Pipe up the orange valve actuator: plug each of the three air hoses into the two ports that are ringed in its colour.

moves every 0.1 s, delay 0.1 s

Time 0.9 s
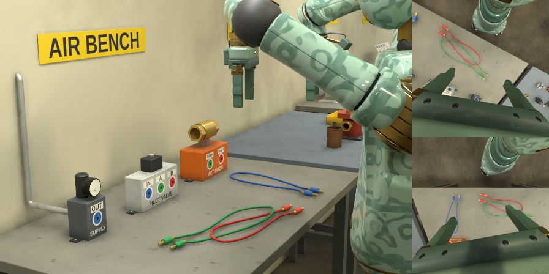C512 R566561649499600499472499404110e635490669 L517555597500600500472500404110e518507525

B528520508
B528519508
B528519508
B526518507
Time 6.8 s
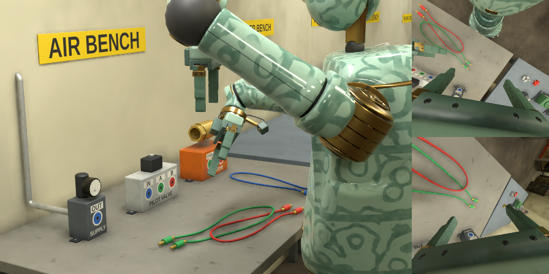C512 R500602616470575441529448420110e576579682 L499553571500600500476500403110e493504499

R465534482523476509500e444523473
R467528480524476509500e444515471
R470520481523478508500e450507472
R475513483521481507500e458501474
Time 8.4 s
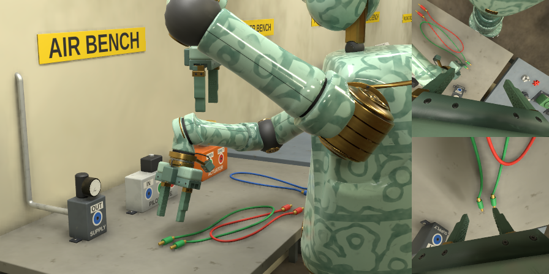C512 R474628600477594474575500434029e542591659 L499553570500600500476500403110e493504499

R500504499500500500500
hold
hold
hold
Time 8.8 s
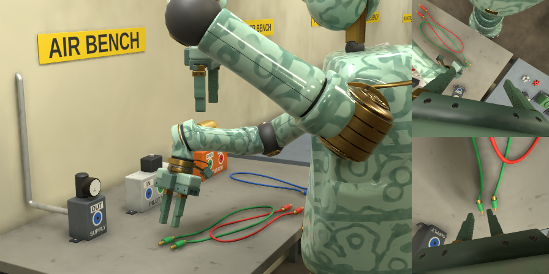C512 R474630600477594474575500434029e542591659 L499552570500600500476500403110e493504499

R501500500
hold
R501504500
R501513499500499500500
R500520499
R499521498
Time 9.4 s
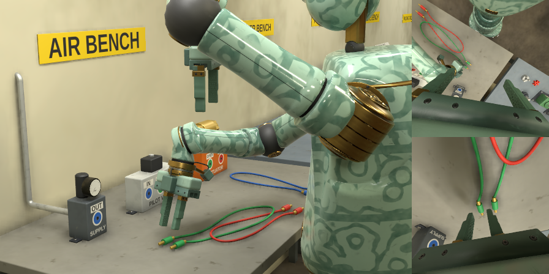C512 R474634599478594474576500435029e544594658 L499552570500600500476500403110e493504499

R499517498
R500511499
R501506499
hold
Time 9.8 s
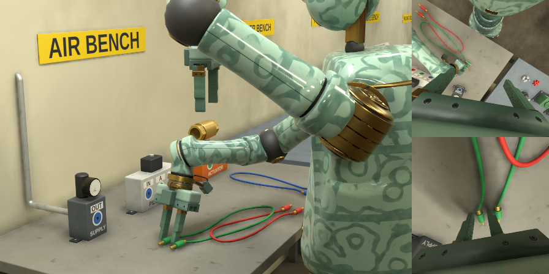C512 R474641599478594474576500435029e544596656 L499552570500600500476500403110e493504499

hold
R500502500501500500471
hold
hold
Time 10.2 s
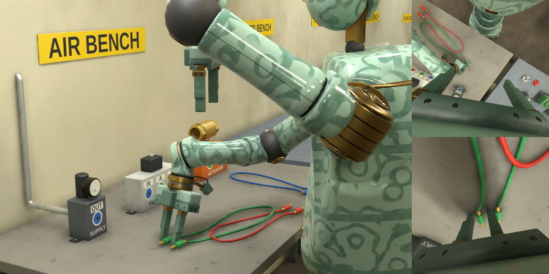C512 R474641599478594474576500435015e544596656 L499552570500600500476500403110e493504499

hold
hold
hold
R499496500
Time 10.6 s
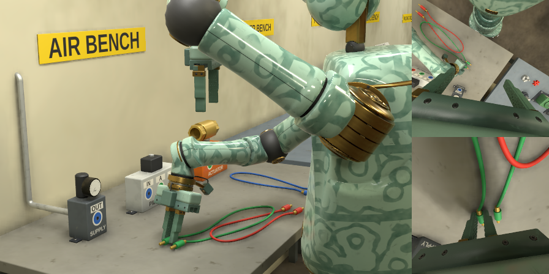C512 R474641599478594474576500435014e544596656 L499552570500600500476500403110e493504499

R500489502500501500500
R505480510500504500500
R511474521500507500500
R516473533500511500500
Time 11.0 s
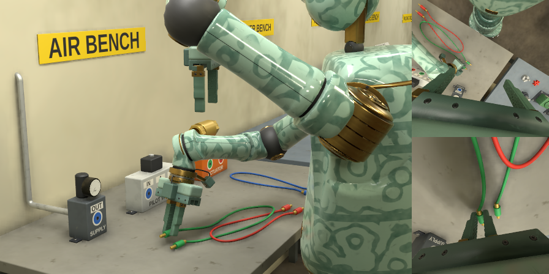C512 R476633603476594476572501431014e546592661 L499552570500600500476500403110e493504499

R520477542500514500500
R522481547500515499500
R523483549500515499500e535482530
R523485550500515499500
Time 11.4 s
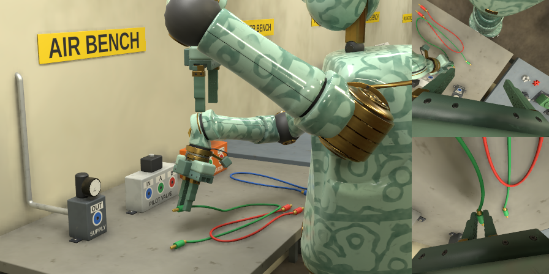C512 R487624625471594482554500416014e559584674 L499553570500600500476500403110e493504499

R524488551500515499500
R523490551500515500500
R523491552500515500500
R523493551500514499500
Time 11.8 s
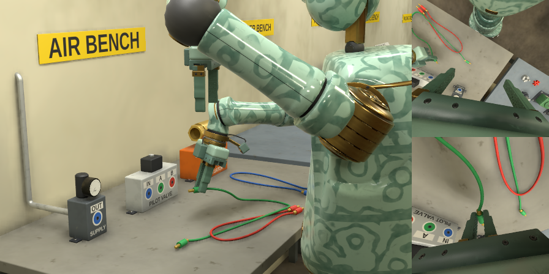C512 R497620647468594489533500406014e577573684 L499552570500600500476500403110e493504499

R523494552501514499500
R523495551501515499500
R523496552500515499500
R522498553500515500500
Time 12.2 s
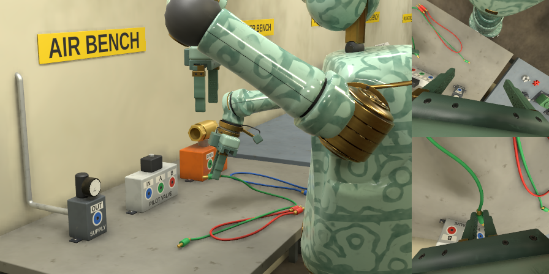C512 R505618666468594495515500401014e593557688 L499552570500600500476500403110e493504499

R521498553501515500500
R521500552501515499500
R520501553501515499500
R518503553500515500500
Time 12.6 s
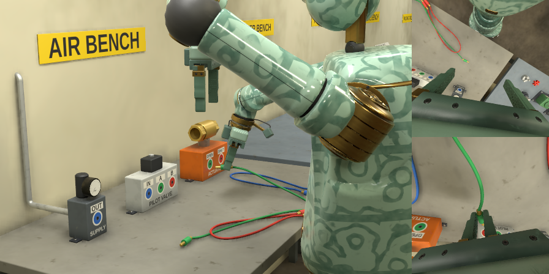C512 R514618689468595503492500400014e601544687 L499552570500600500476500403110e493504499

R517505554500515500500
R515508554501514500500
R511510554501514499500
R504514552501515499500
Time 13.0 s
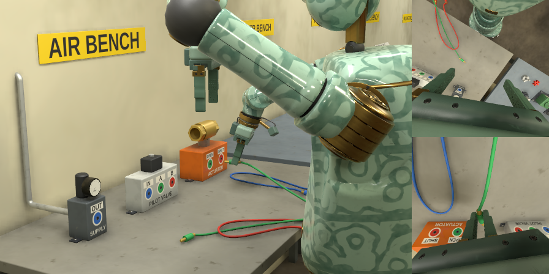C512 R521622713469595509471500404014e602543687 L499552570500600500476500403110e493504499

R498517549501515500500
R491517538501512500500
R486514525501509499500
R487509513501506499500
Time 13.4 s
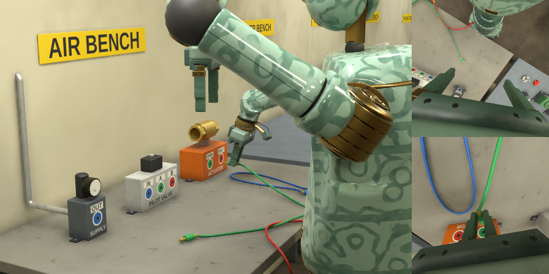C512 R518629730472595515454500411014e594557688 L499552571500600500476500403110e493504499

R490505506501504500500
R494502502
R497500501
hold
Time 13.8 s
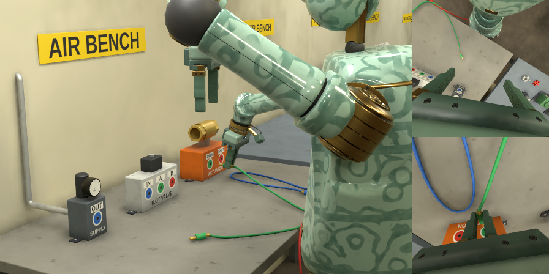C512 R515630732473595516451501413014e591561688 L499552570500600500476500403110e493504499

hold
hold
hold
hold
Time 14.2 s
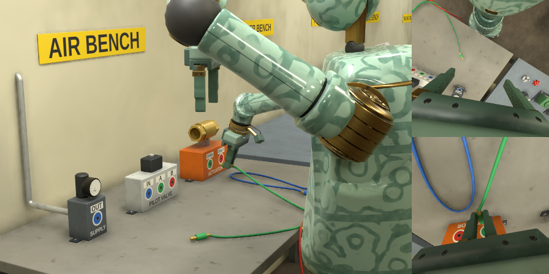C512 R515630732473595516451501413014e591561688 L499552570500600500476500403110e493504499

R494498499500500501500
R489497499500500502500
R491497500
R496499501
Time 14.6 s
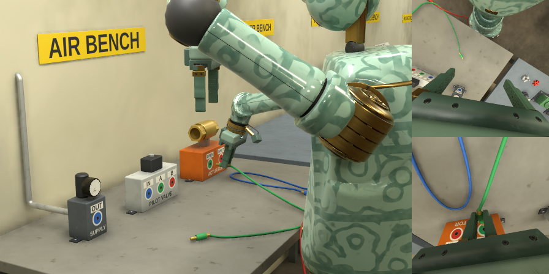C512 R512629732471594516451500413014e589562688 L499552570500600500476500403110e493504499

R499499501
hold
hold
R500500500
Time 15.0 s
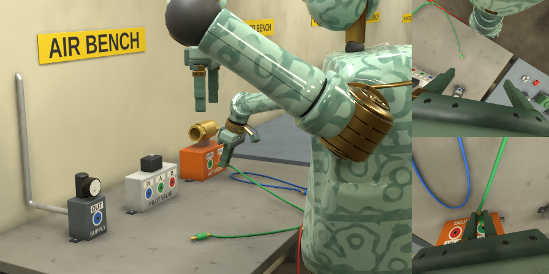C512 R511629732471594516451500413014e589563688 L499552570500600500476500403110e493504499

hold
hold
hold
R498501503501500501500
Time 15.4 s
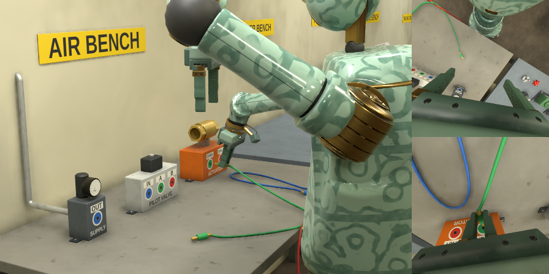C512 R511629733471594516451500413014e589563688 L499552570500600500476500403110e493504499

R495503506501501502500
R494502505
R494500504
R494499504501500500500
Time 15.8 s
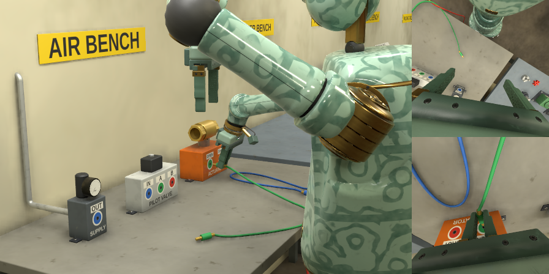C512 R509630735470594517450499413014e586565687 L499552571500600500476500403110e493504499

R494500503
R493499504
R492499504
R490499506
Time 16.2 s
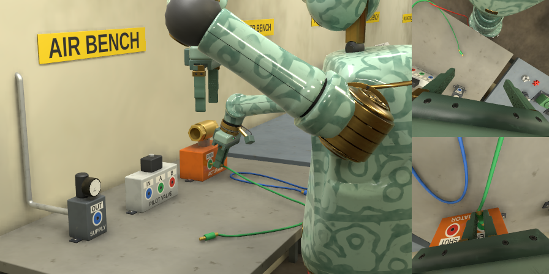C512 R506630736470594517450500413014e582568686 L499552570500600500476500403110e493504499

R487499507
R487500508501500502500
R488500507
R488500507
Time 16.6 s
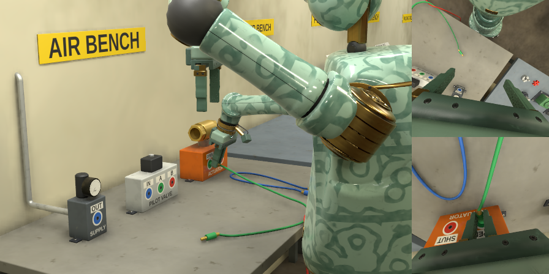C512 R504630738470594517451500413014e577570685 L500552570499600500476500403110e493504499

R492500506
R495500504
R499499502501501502500
R501499500
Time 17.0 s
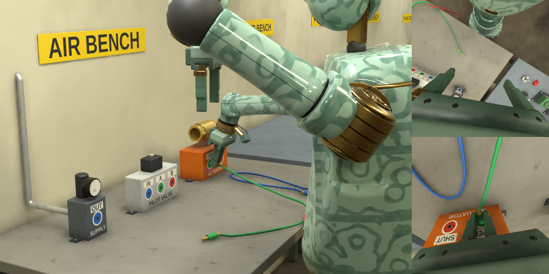C512 R504630738470594517450500413014e578569686 L499552570500600500476500403110e493504499

R501499499
R501499499
hold
hold
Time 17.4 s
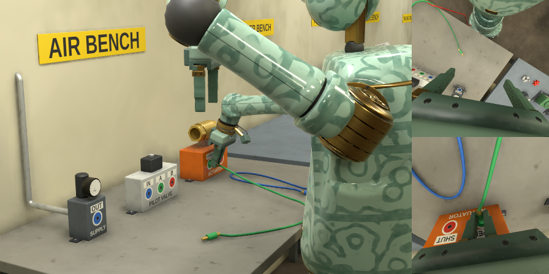C512 R504630738470594518450500413014e579569686 L499552571500600500476500403110e493504499

hold
hold
hold
hold
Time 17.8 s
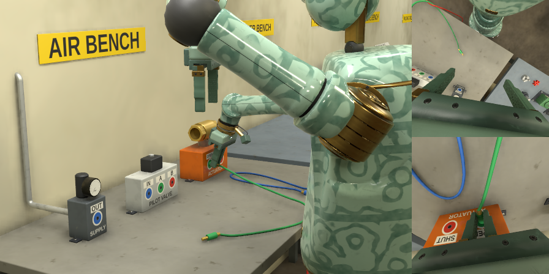C512 R504630738469594518450500413014e579569686 L499553571500600500476500403110e493504499

hold
hold
hold
hold
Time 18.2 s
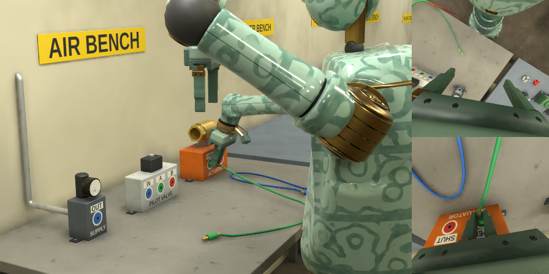C512 R504630738469594518450500413014e579569686 L499553571500600500476500403110e493504499

hold
hold
hold
hold
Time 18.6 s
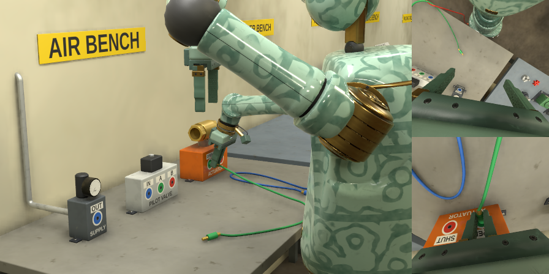C512 R504630738469594518450500413014e580569686 L499553571500600500476500403110e493504499

hold
hold
hold
hold
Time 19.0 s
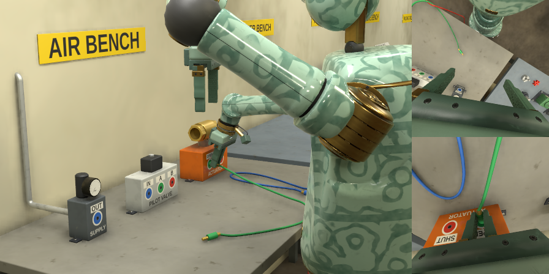C512 R504630738469593518450500413014e580569686 L499553571500600500476500403110e493504499

hold
hold
hold
hold
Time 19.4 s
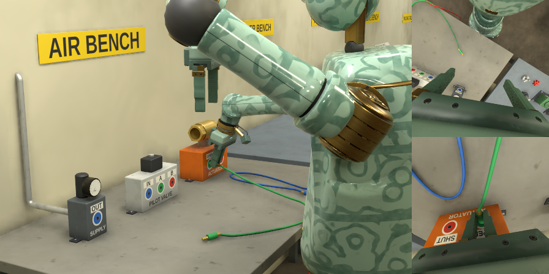C512 R504630738469593518450500413014e580569686 L499553571500600500476500403110e493504499

hold
hold
hold
hold
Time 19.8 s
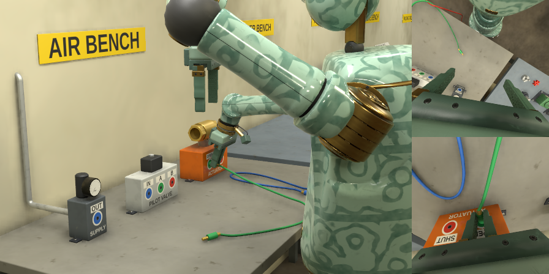C512 R504630738469593518450500413014e580569686 L499553571500600500476500403110e493504499

hold
hold
hold
hold
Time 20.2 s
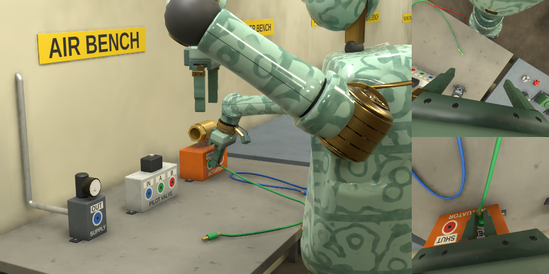C512 R504630738469593518450500413014e580569686 L499553571500600500476500403110e493504499

hold
hold
hold
hold
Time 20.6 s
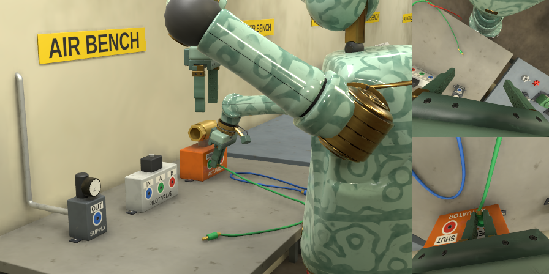C512 R504630738469593518450500413014e580569686 L499553571500600500476500403110e493504499

hold
hold
hold
hold
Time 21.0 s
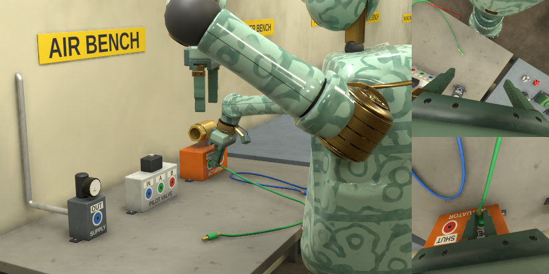C512 R504630738469593518450500413014e580569686 L499553571500600500476500403110e493504499

hold
hold
hold
hold
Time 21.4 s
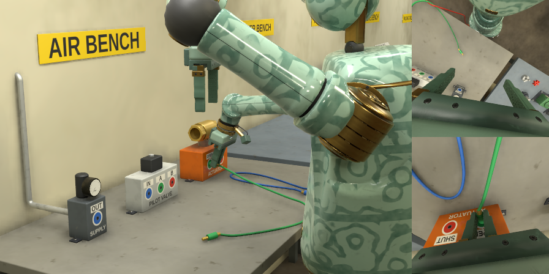C512 R504630738469593518450500413014e580569686 L499553571500600500476500403110e493504499

hold
hold
hold
hold
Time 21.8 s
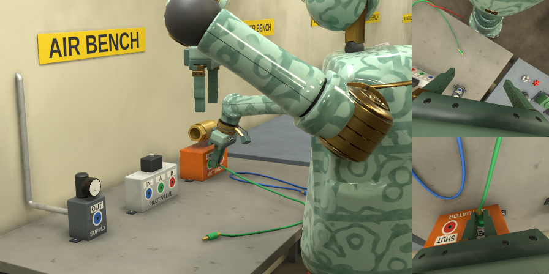C512 R504630738469593518450500413014e580569686 L499553571500600500476500403110e493504499

hold
hold
hold
hold
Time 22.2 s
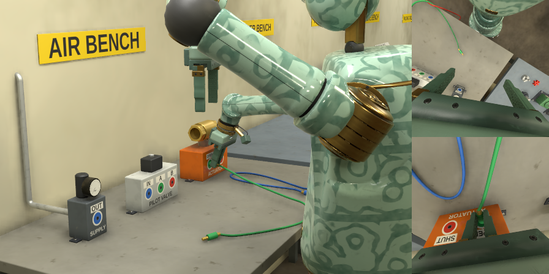C512 R504630738469593518450500413014e580569686 L499553571500600500476500403110e493504499

hold
hold
hold
hold
